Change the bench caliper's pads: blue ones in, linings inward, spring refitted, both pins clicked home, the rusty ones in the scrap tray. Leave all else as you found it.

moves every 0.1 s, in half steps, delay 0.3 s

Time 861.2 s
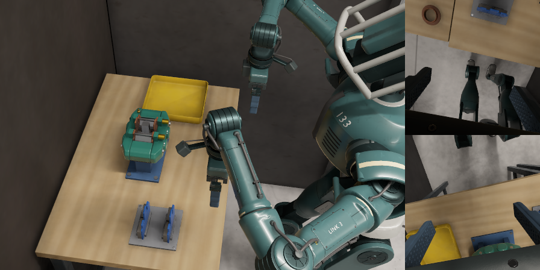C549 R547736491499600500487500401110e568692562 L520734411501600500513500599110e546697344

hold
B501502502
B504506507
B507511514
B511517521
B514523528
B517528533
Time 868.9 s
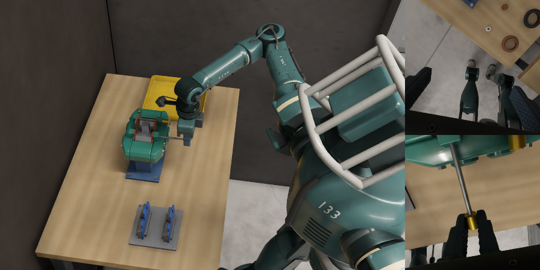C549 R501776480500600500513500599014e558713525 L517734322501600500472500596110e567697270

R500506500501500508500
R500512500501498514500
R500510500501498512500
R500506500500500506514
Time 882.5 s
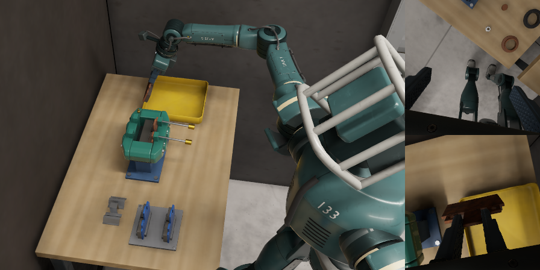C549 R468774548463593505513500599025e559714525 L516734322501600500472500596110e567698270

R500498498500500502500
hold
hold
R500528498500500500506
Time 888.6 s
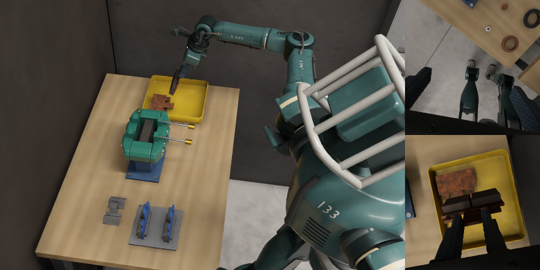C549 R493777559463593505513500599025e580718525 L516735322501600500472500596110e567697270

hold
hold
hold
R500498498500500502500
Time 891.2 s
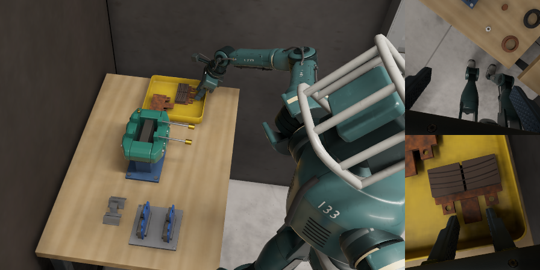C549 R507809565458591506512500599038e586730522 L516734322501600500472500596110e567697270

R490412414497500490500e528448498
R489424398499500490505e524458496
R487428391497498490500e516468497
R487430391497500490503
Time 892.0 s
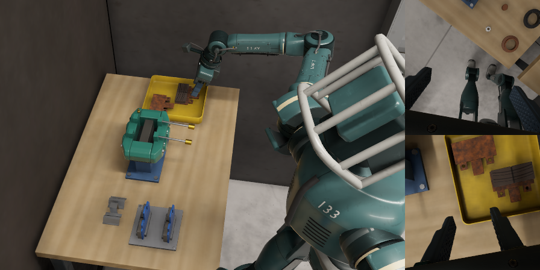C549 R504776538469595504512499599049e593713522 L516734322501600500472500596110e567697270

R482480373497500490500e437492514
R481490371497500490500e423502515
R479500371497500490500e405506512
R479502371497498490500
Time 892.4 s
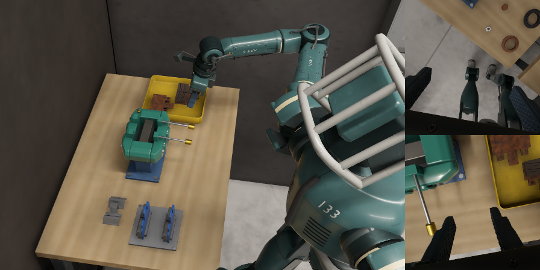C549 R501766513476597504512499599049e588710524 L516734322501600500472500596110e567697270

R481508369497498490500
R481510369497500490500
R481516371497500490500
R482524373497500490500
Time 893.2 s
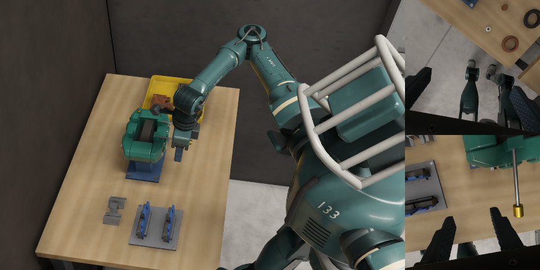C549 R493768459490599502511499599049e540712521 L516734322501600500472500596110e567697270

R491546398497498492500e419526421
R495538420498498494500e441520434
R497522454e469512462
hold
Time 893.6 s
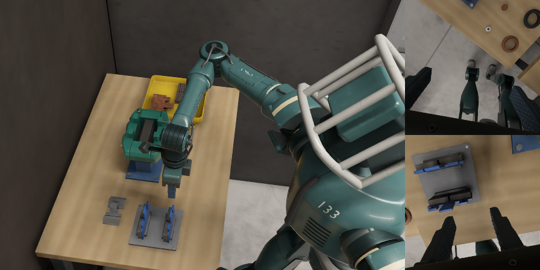C549 R490777434497600501511500599049e515717504 L516734322501600500472500596110e567697270

hold
R500500500500500500500
hold
hold
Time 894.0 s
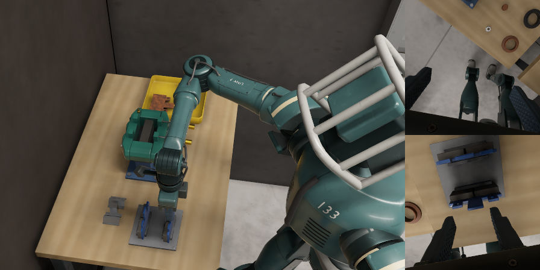C549 R489782423500600500510500599049e507720495 L516734322501600500472500596110e567697270

R498520506500502500491
R497540510500506500500
R497550508
R498546502
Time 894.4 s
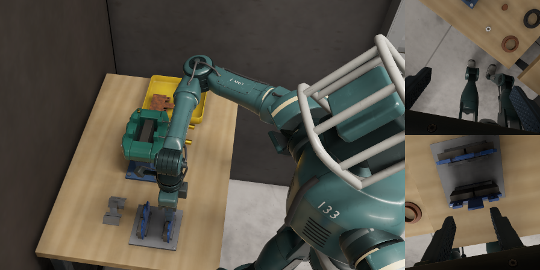C549 R489782423500600500510500599049e507720495 L516735322501600500472500596110e567697270

R500528500
R500510500
hold
hold
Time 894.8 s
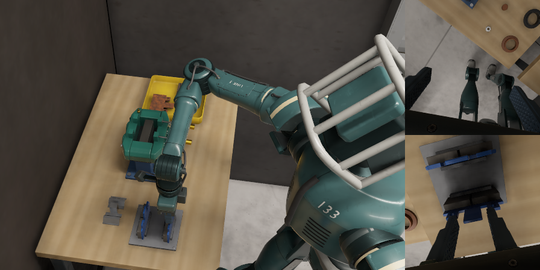C549 R489791425500600500513500599040e508723495 L516735322501600500472500596110e567697270

R500500500500500500460
hold
hold
hold
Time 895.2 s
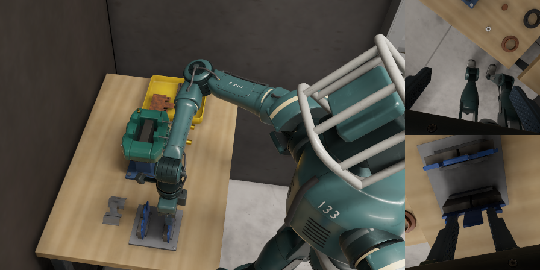C549 R489793425500600500513500599039e508724495 L516735322501600500472500596110e567697270

hold
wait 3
R500474500
R500444500
R496410504
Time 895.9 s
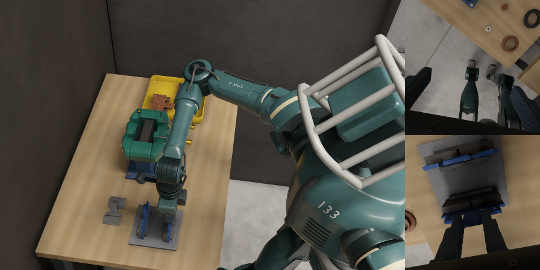C549 R489793425500600500513500599025e508724495 L516734322501600500472500596110e567697270

R495394514
R483394543502500500500
R475402570504500500500
R468410586504500500500
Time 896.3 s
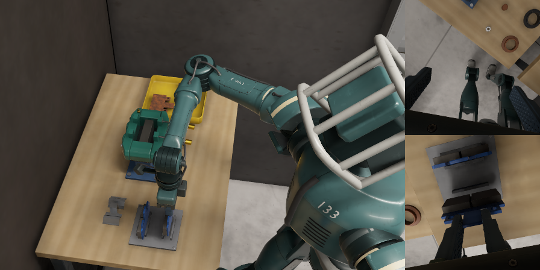C549 R489780425500600500513500599025e508720496 L516735322501600500472500596110e567697270

R468414590504500500500
R469426600506500500500
R469440608
R472462618504500500500
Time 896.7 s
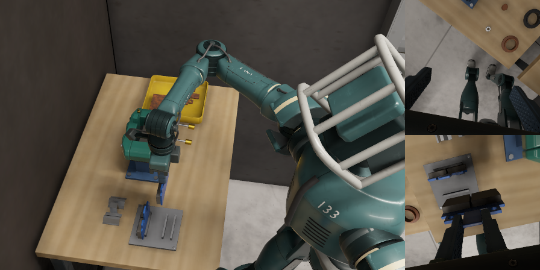C549 R483760440501600502513498599025e514713504 L516734322501600500472500596110e567697270

R476480624506500500500
R478496626506500500500
R480504622506500502500
R483508609
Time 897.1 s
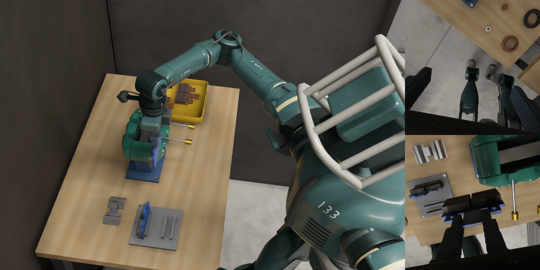C549 R477749463501600505513495599025e525710512 L516735322501600500472500596110e567697270

R486506587504500500500
R491504549
R497500516
hold
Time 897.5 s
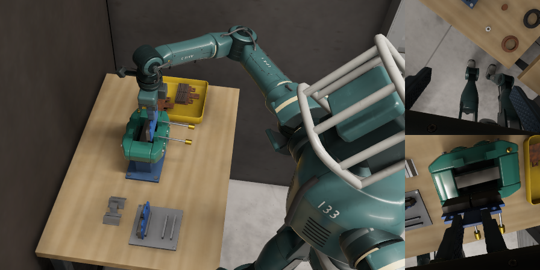C549 R474750487501600508513492599025e535711519 L516734322501600500472500596110e567697270

hold
hold
hold
R500512498500500502500
R502526498
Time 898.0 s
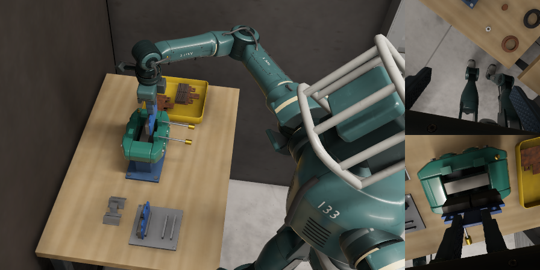C549 R473751491501600509513491599025e537711519 L516734322501600500472500596110e567697270

R506530500
R508524499
R506520500
R504518498
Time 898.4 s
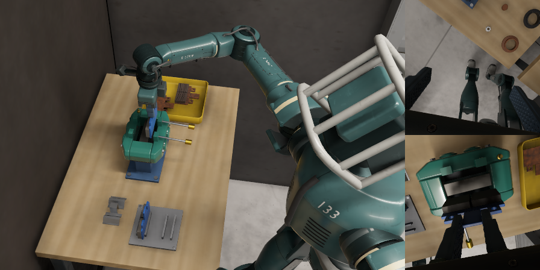C549 R473754491501600509513491599025e538711520 L516735322501600500472500596110e567697270

R500514496
R499510492
R500510494498498500500
R500514498496498500500
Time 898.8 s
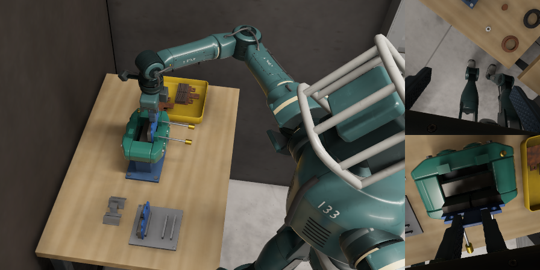C549 R474759490500600509513491599025e539711520 L516734322501600500472500596110e567697270

R500520502490500501500
R500528504488500503500
R500532504488500503500
R500532504490500501500
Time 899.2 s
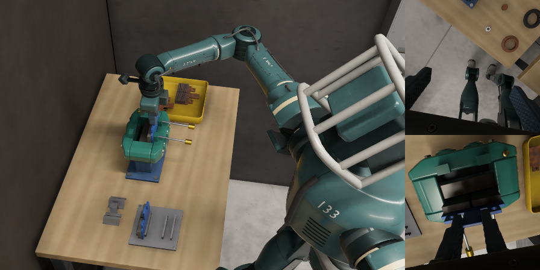C549 R474762491500600509512491599025e539712520 L516734322501600500472500596110e567697270

R500528502
R500522500
hold
hold
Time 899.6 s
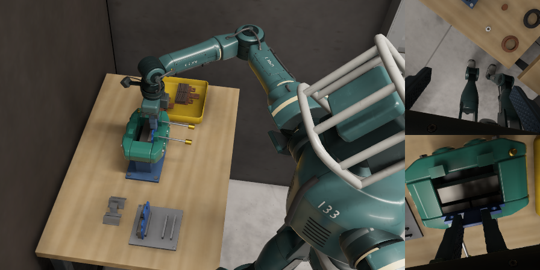C549 R474769492500600501512499599025e542712521 L516734322501600500472500596110e567697270

hold
R500504500500500500515
hold
R502502500
hold
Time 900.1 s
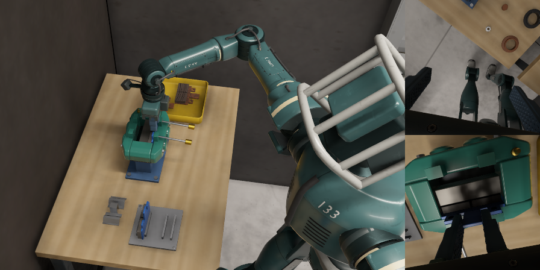C549 R474771492499600501512499599025e542712521 L516734322501600500472500596110e567697270

hold
hold
hold
R500468500
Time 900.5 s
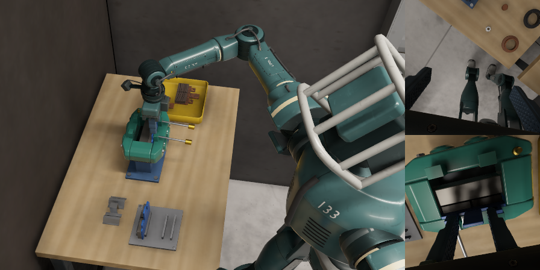C549 R474771492499600501512499599040e542712521 L516735322501600500472500596110e567697270

R498442494500494500500
R496446468500462500500
R496474442500426500504
R495494422500402500500
R494504416500392498503
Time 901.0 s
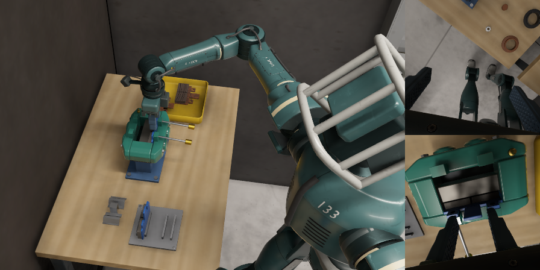C549 R474765491499600501511499599040e542711521 L516734322501600500472500596110e567697270

R496510412500388498500
R496514412498388498503
R494516412498388498500e448506471
R494520416500388500500
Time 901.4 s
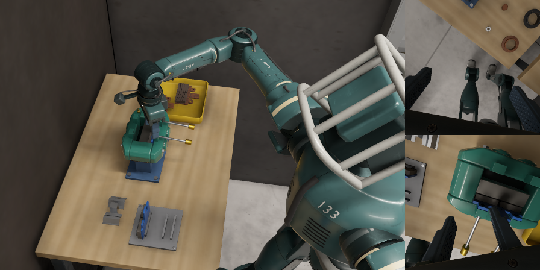C549 R473762477499600501450499587047e535712518 L516734322501600500472500596110e567697270

R497524418500388500500
R499530418498388498500
R497536420498388498500
R495540422500388500500
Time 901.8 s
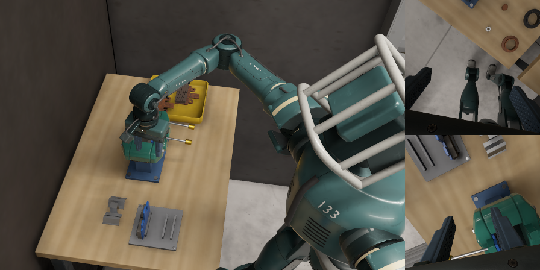C549 R472765459500600500403499523050e524714512 L516734322501600500472500596110e567697270

R497542422500388500500e453516451
R497542424498388500500e457512451
R495540428498394500500
R496538436498406500500
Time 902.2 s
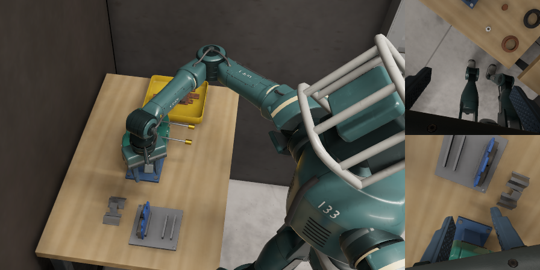C549 R471773442500600500416501446050e514718503 L516735322501600500472500596110e567697270

R499524462500442500500
R501508486
hold
hold
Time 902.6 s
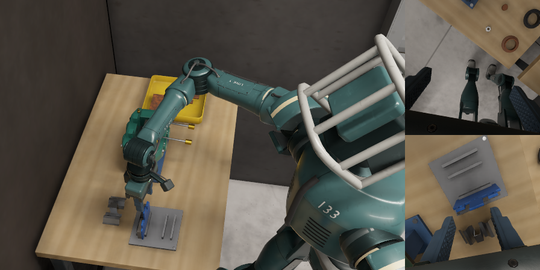C549 R470781427500600500476500403050e505721493 L516734322501600500472500596110e567697270

R498500500500500500500
hold
R498510504500498500490
R497530508
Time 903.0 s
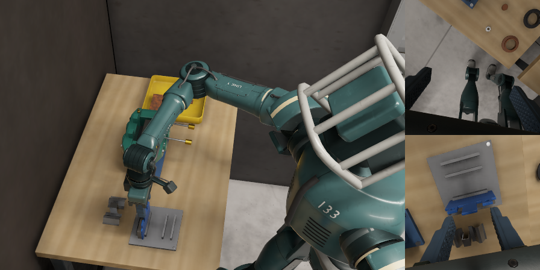C549 R471782426500600500485501401050e505722491 L516735322501600500472500596110e567697270

R497546510500498500500
R498550506
R500540502
R500520500
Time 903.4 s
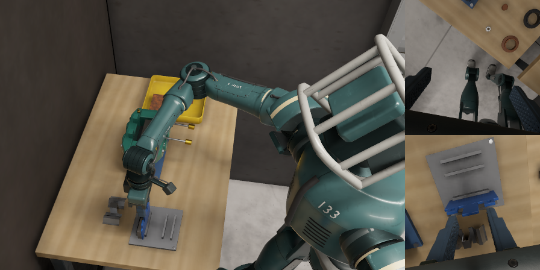C549 R470786427500600501486501401040e505723491 L516734322501600500472500596110e567697270

hold
hold
hold
hold
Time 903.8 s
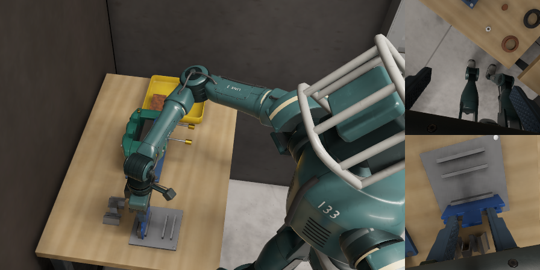C549 R470793427500600501487501401040e505726491 L516734322501600500472500596110e567697270

R500498500500498500460
hold
R500500500
hold
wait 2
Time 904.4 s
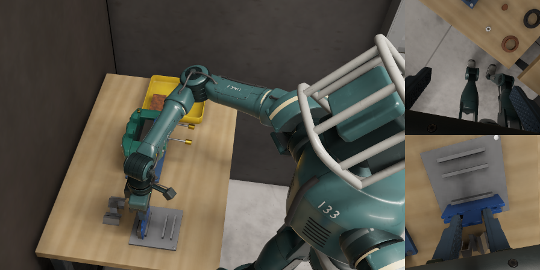C549 R470792427500600501488501401026e505726491 L516734322501600500472500596110e567697270

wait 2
R500474500
R498444500
R496414502498502502500
R497402510500510500500
R492406529500546500500
